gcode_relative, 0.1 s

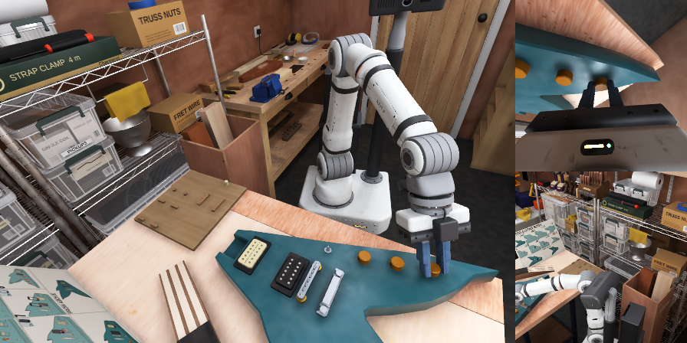R 522 221 63, 41 20 -89, -43 90 0, 23. Base. Camera 877 42 561, -72 -32 -61, -31 94 -13

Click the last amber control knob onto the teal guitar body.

G91 G1 X-0.1 Y0.0 Z-2.0 A0.0 B0.0 C0.0 S0.4
